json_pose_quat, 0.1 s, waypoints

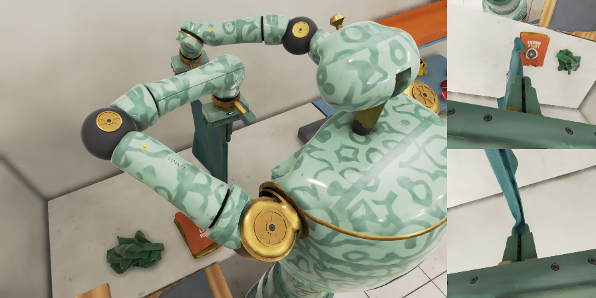R 609 19 1332, 38 -3 -92, 25 97 7, 3. L 319 93 1333, 2 7 -100, 24 97 7, 3. Base. Camera -131 412 1914, 54 -37 -75, -62 -78 -6
{"right": {"position": [0.609, 0.019, 1.332], "rotation": [0.194, 0.129, 0.972, 0.009], "gripper": 0.003}, "left": {"position": [0.319, 0.093, 1.333], "rotation": [0.008, 0.122, 0.992, 0.035], "gripper": 0.003}, "base": [0.000, 0.000, 0.000]}

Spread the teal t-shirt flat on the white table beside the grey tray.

{"right": {"position": [0.610, 0.019, 1.320], "rotation": [0.195, 0.122, 0.973, 0.009], "gripper": 0.000}, "left": {"position": [0.318, 0.092, 1.320], "rotation": [0.008, 0.118, 0.992, 0.032], "gripper": 0.000}}
